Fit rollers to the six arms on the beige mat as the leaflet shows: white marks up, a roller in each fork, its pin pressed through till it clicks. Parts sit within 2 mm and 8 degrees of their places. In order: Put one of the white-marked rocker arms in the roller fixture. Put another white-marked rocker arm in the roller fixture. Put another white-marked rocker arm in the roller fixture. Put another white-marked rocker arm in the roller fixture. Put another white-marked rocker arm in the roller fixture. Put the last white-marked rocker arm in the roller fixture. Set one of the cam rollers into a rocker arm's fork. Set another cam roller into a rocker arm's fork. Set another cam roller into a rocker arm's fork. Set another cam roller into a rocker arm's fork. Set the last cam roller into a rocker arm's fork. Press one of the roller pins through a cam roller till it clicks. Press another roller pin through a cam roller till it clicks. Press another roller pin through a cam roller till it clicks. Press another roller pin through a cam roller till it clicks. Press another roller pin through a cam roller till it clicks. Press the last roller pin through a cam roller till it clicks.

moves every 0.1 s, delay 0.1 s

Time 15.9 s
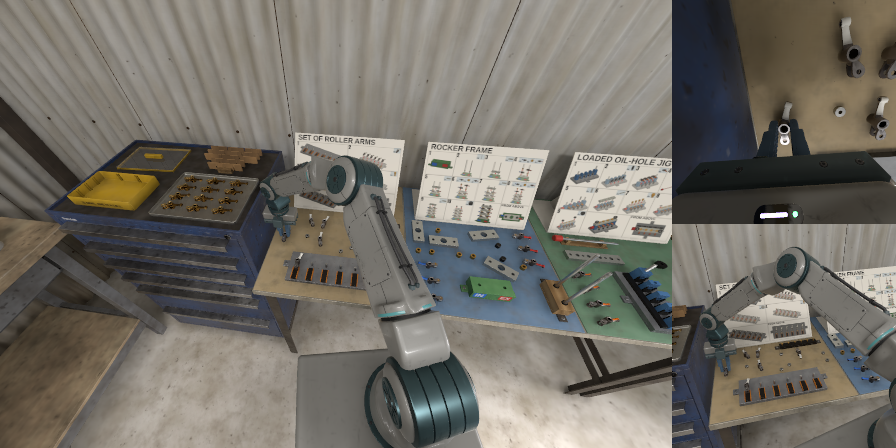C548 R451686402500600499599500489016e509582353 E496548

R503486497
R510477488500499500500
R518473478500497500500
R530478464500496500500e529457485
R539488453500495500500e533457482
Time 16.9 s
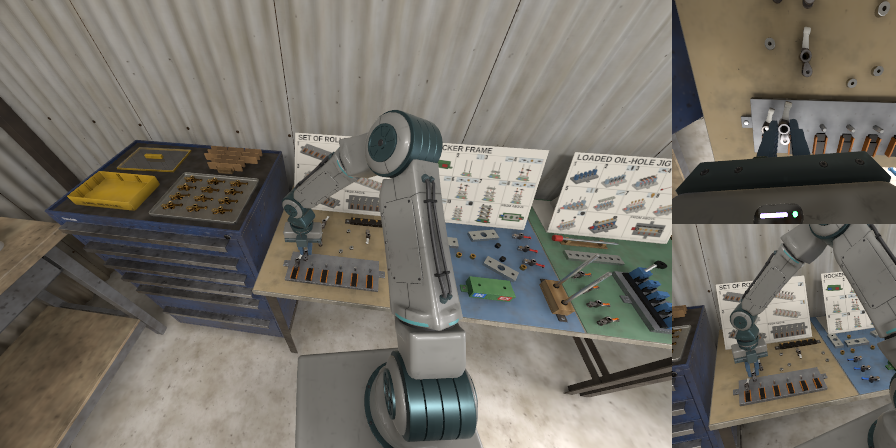C548 R476676372499600499600501500016e528553340 E496548

R509505489
R503502495500499499500
R501501499
hold
hold
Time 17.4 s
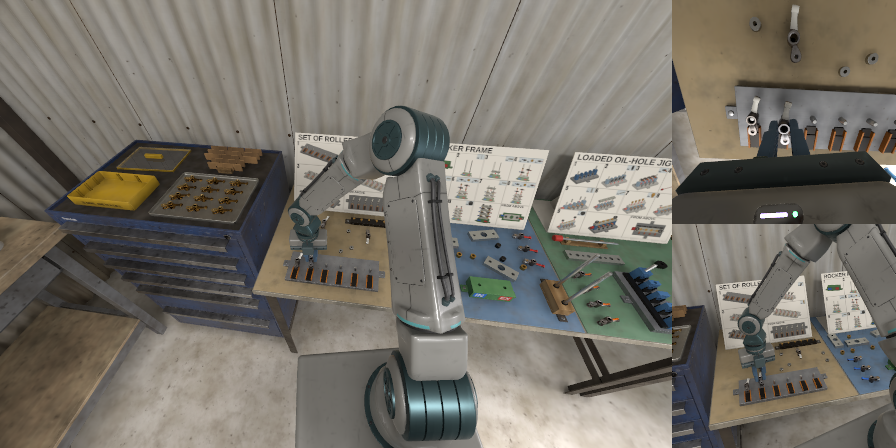C548 R479678369500600499600500502016e528551339 E496548

hold
R500500500500502501500
R500500500500505501500
R501501501500508500500
R500502501500509500500
R500503501500507500500
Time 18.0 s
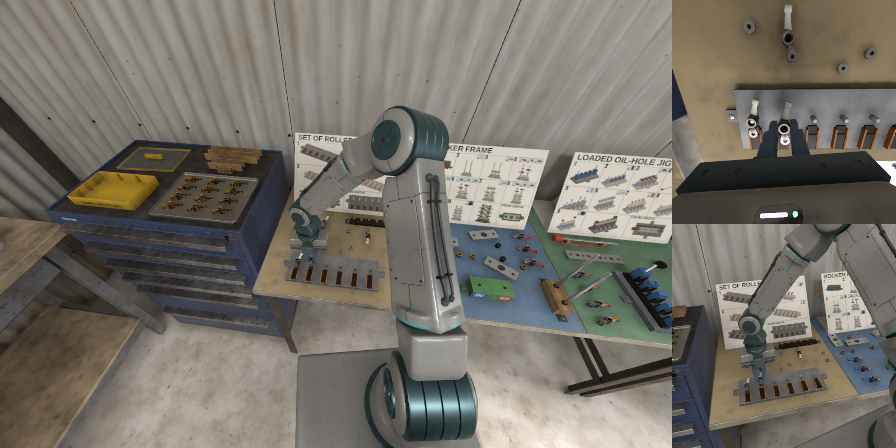C548 R479678369499600500600501492016e527551339 E496548

R500504500
R500505499500501500500
R500506500
R500506500
R500506500
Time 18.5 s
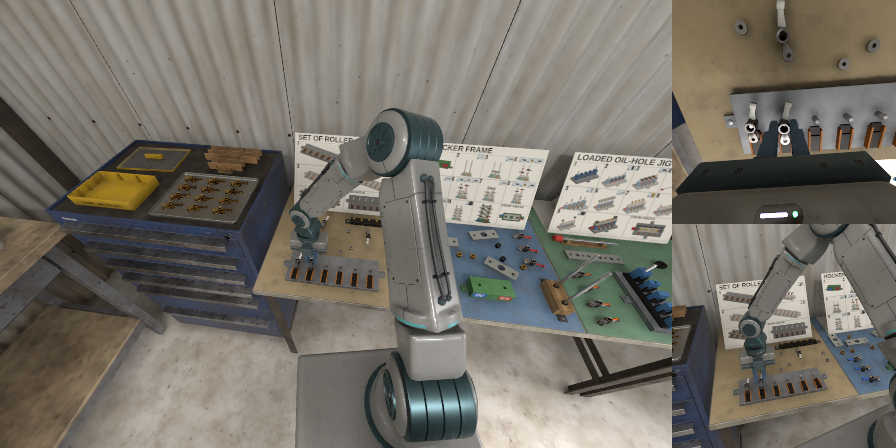C548 R479681369499600499599501489016e526553340 E496548

R500505500
R500504500
R500502500
R500501500
R500501500
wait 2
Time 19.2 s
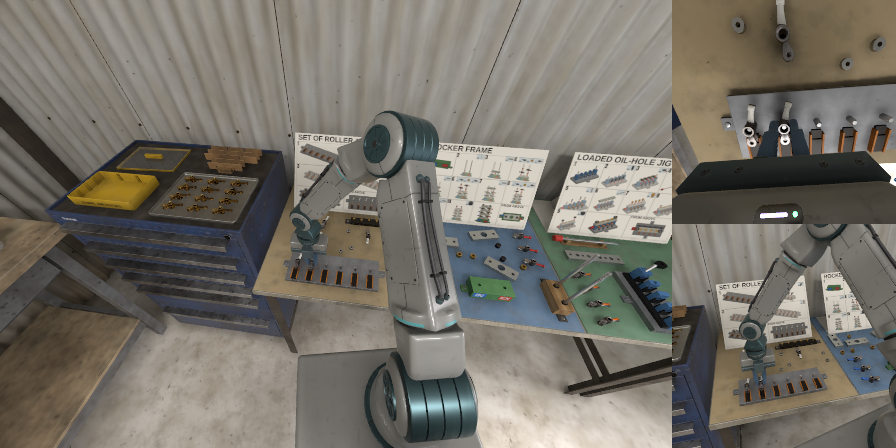C548 R479683369499600499599500489016e525554341 E496548

R500501500500500500510
hold
hold
hold
R500497500
R500493501
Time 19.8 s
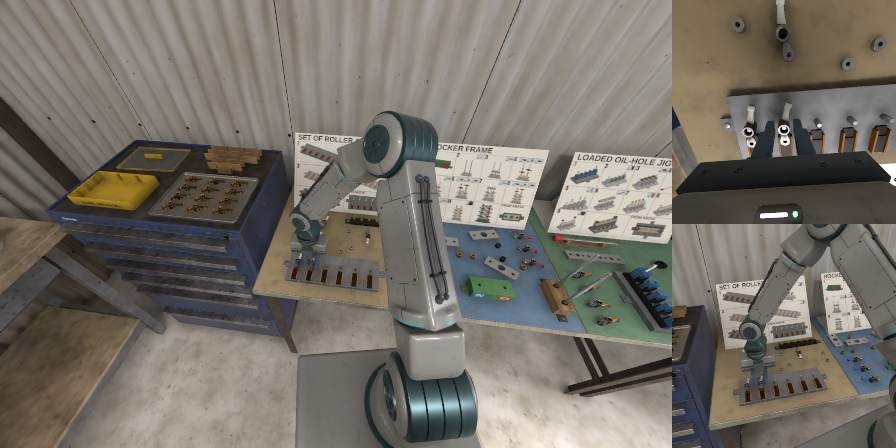C548 R479683369500600499599500489025e525554340 E496548

R500488508500498500500
R499485518500495500500
R497487534500491500504e514512511
R496493549500486500500
R496498560499483500500
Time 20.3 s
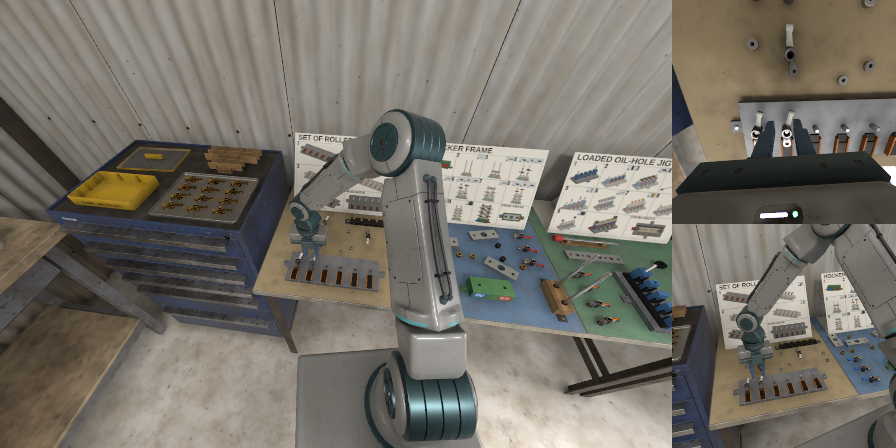C548 R478677379500600500600500498030e530557344 E496548

R494500565500482500500
R494500564500483500500
R494501561500483500500
R496503553500485501500e493542519
R497506541501489501500e493537515
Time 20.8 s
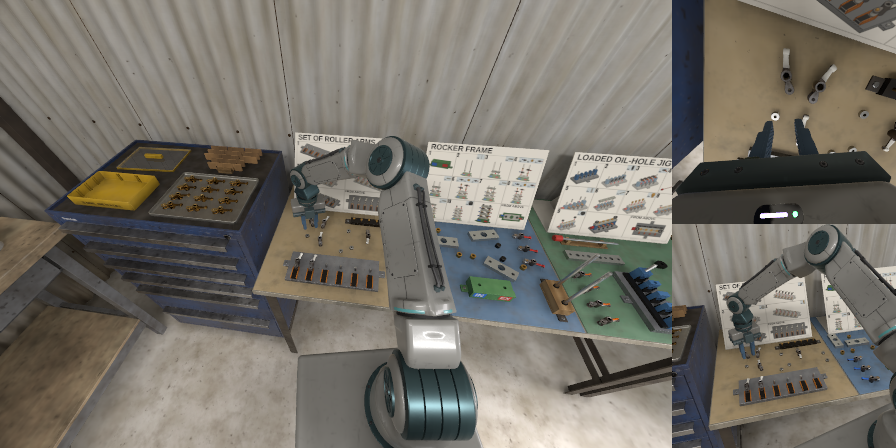C548 R475677410500600498596501528030e528578355 E496548

R498507528501492500500
R498507517
R498505508501498500500
R499502503
hold
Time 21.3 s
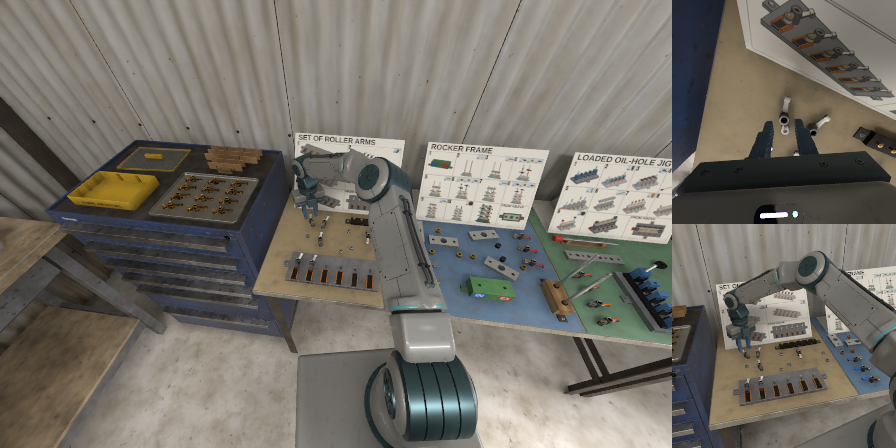C548 R474681421500600499593501538029e526587358 E496548

hold
hold
hold
R500503500
R500507500
R500511500
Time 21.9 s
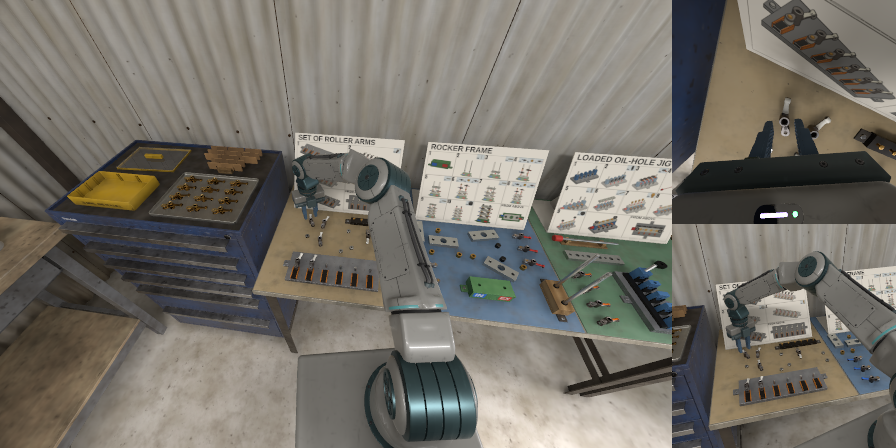C548 R473682421500600499593501538029e525588358 E496548

R500512500
R500510500
R500507500
hold
R500501500500500500482
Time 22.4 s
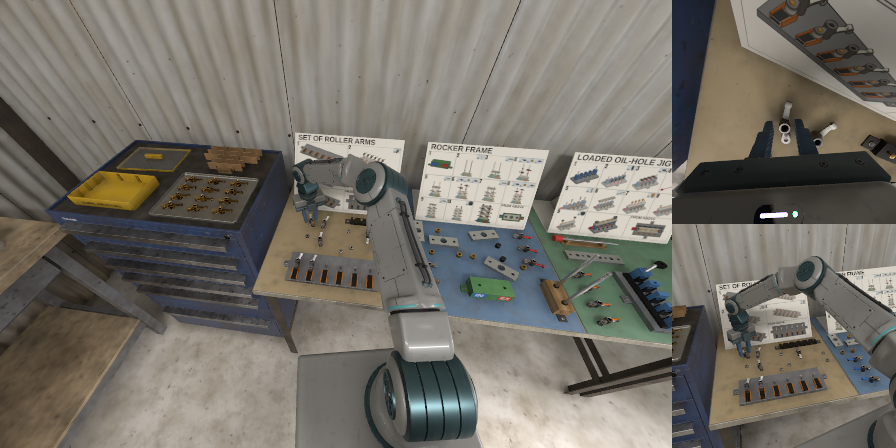C548 R473686421500600499593501538029e525590359 E496548

hold
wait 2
R500499500
R500494499
R501486497500501500500
R505477486500504500500
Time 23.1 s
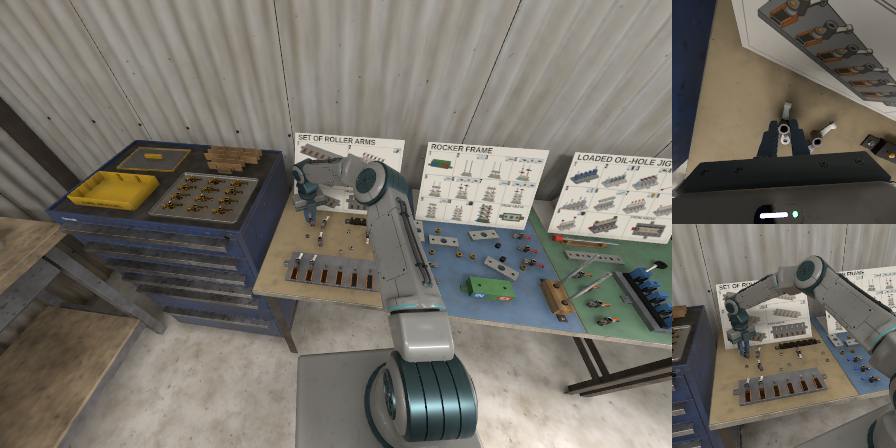C548 R473684421500600499593501537016e525589358 E496548

R509473473500507500500
R514478456500512500500
R518488443500515500500e522449478
R521496434500518500500e519451474
R522499432499518500500e513455472
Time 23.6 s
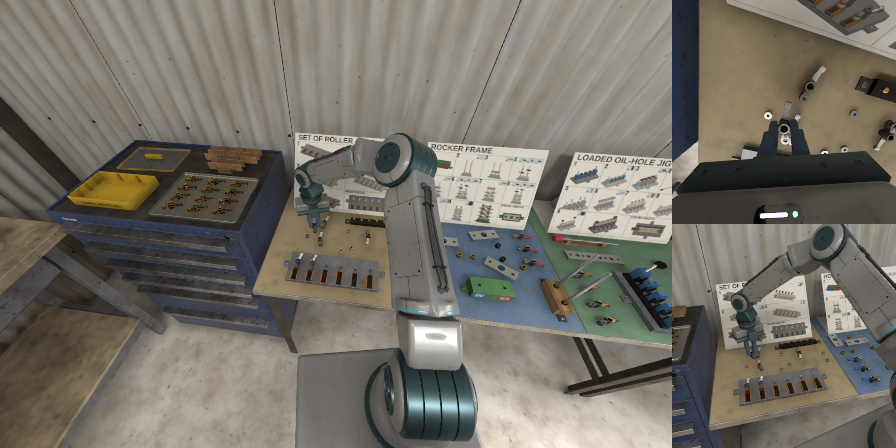C548 R481675398499600500599501517016e534565349 E496548

R521501434499518499500e506460472
R519502440499516499500
R515504451499513500500
R511505463499510500490
R507506477499507500500
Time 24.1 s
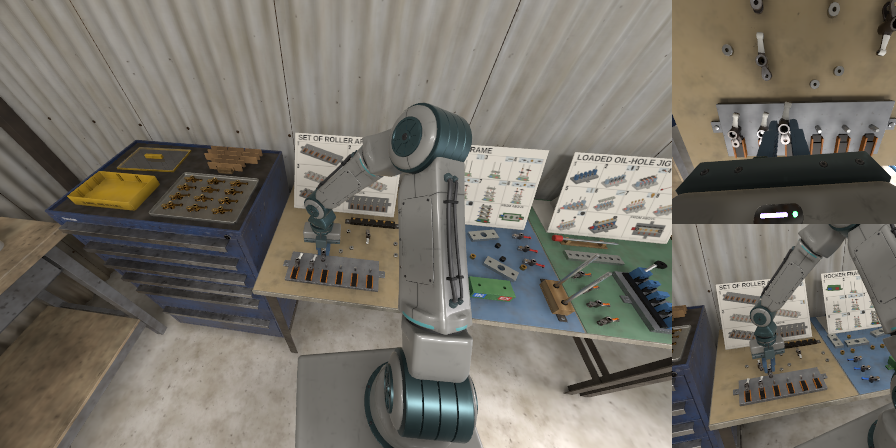C548 R490676371500600500600500491016e535549337 E496548

R504505487500504500500
hold
hold
R500500500
hold
hold
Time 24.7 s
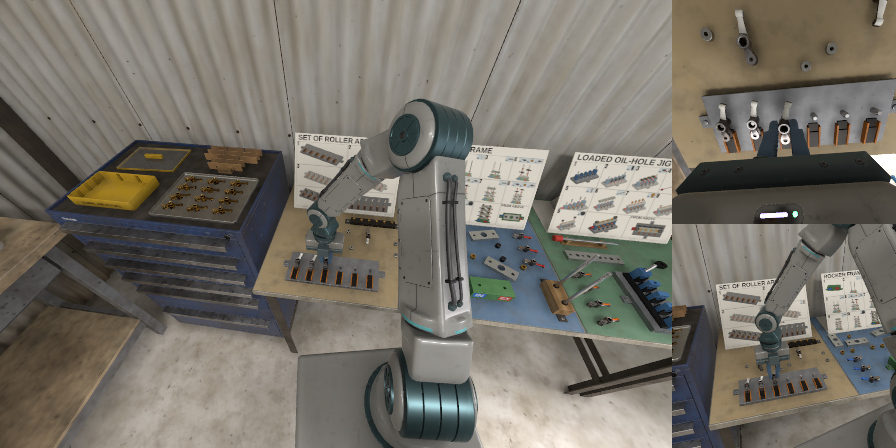C548 R491678367500600499599500487015e534548336 E496548

hold
R500501500
R500502500
R500504500
R500505501
R500506501
R500506500
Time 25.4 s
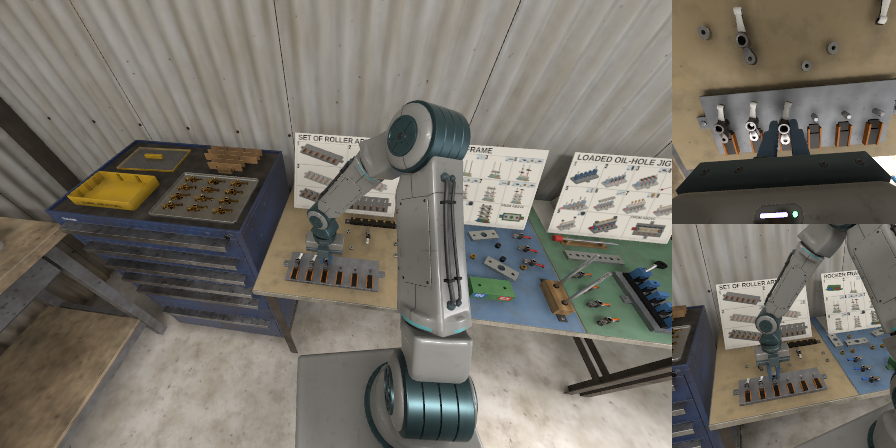C548 R491680367500600499599500487015e533549337 E496548

R500506500
R500506500
R500505500
R500504500
hold
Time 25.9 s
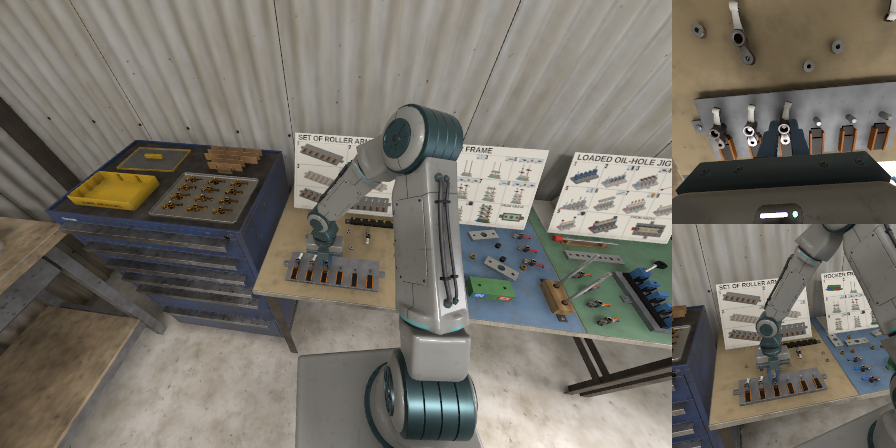C548 R491683367500600499599500487015e532551338 E496548

hold
R500500500
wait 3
R500500500500500500510
R500501500
R501501500
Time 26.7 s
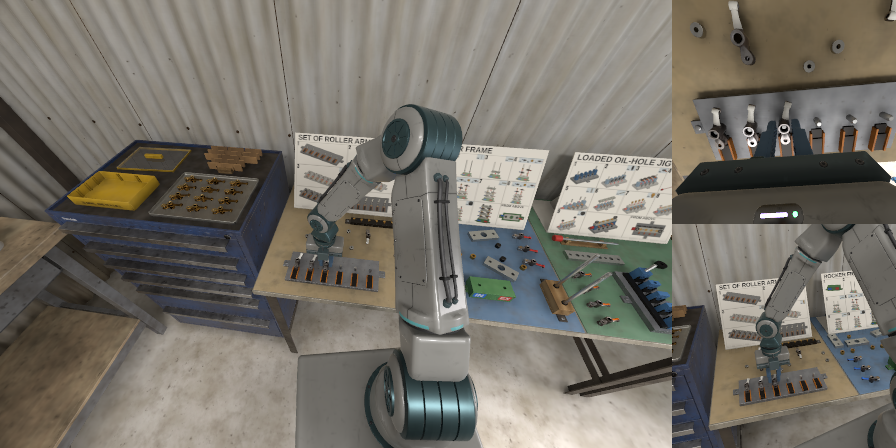C548 R491683367500600499599500487025e532551339 E496548

R501501500
R501499500
R500495501
R498490505500499500500
R496486517500496500500
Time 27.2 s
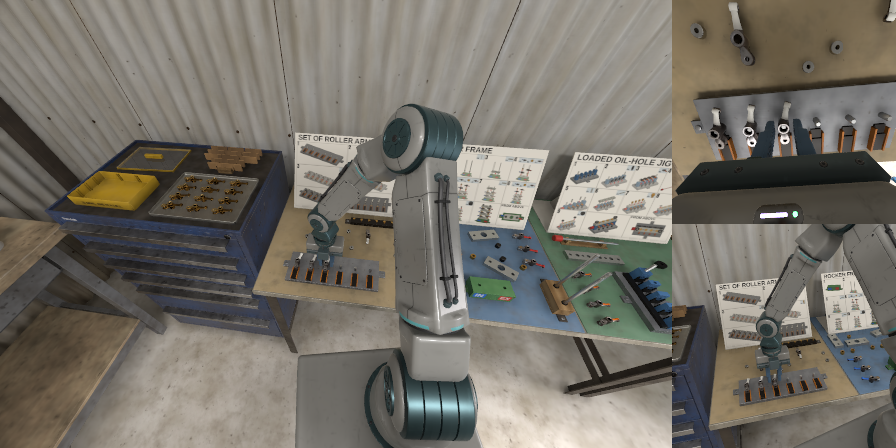C548 R491681368500600500599500488025e533550338 E496548

R492486532500493500504
R489492549500489500500
R487499556500487500500e506532525
R489505551500488500500
R492507538500491500500
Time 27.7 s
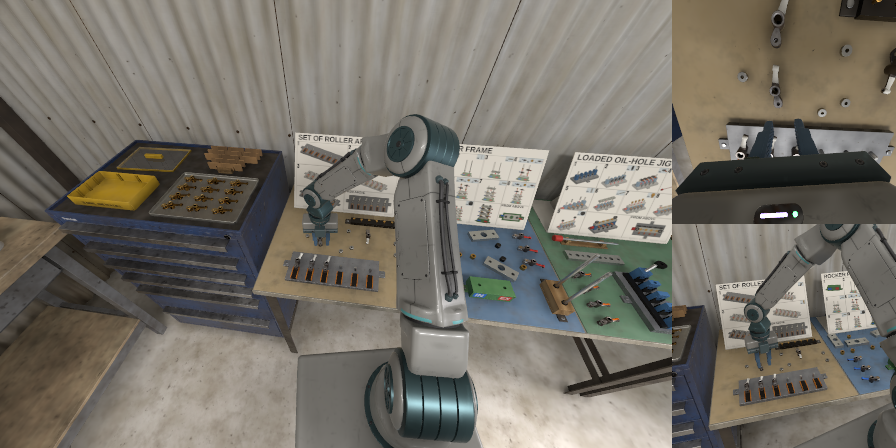C548 R486678390500600499600500506029e536561346 E496548

R494506523500495500500
R497505512500497500500
R499503505
hold
hold
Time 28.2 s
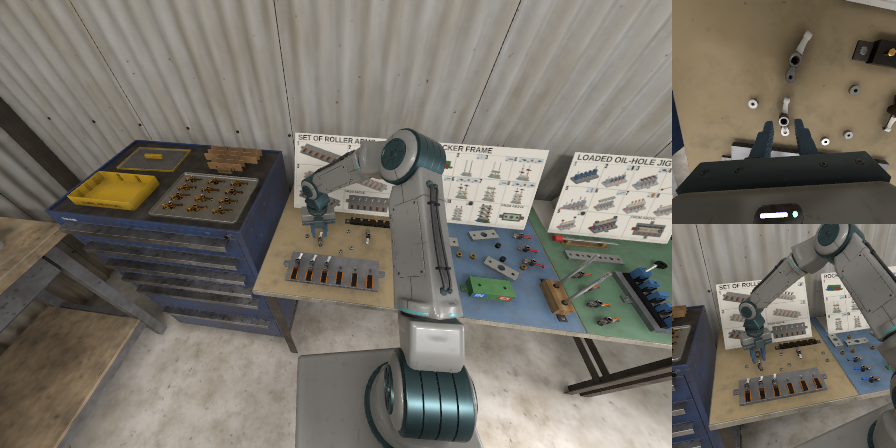C548 R484681397500600499599500511029e535567350 E496548

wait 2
R500503500
R500507500500499500500
R500510500
R500511500
R500509500
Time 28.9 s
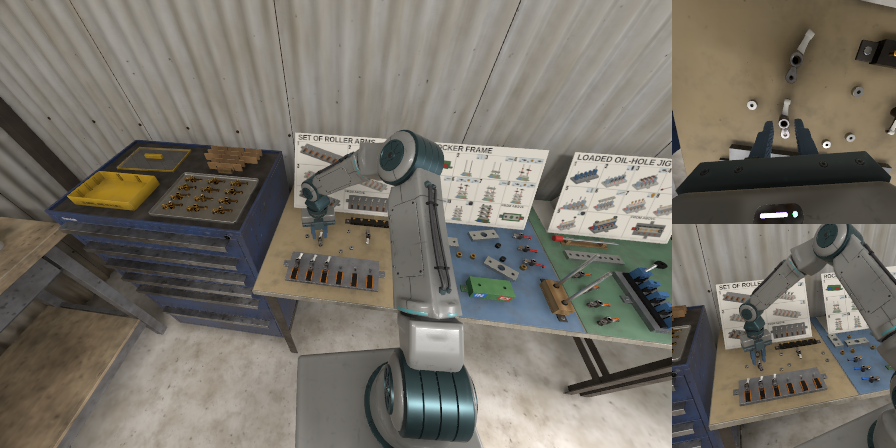C548 R484683397500600499599500512029e534568351 E496548

R500507500
hold
R500501500
hold
R500500500501500500482
hold
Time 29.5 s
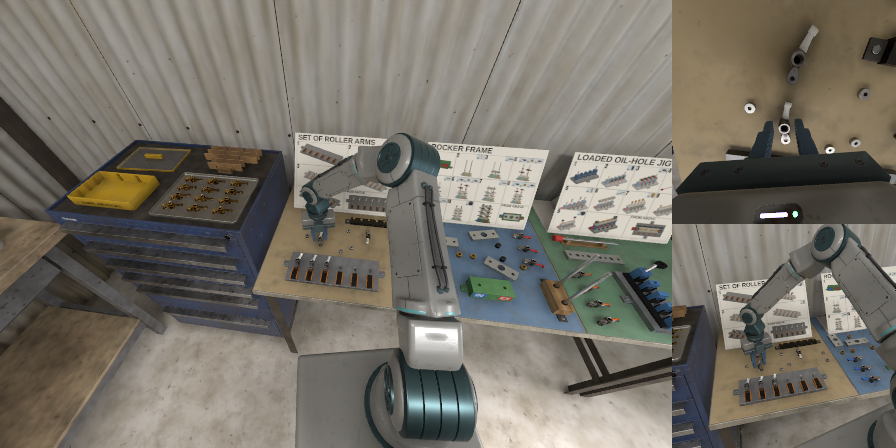C548 R484686397500600499599500512029e534569351 E496548

hold
hold
hold
hold
R500496500
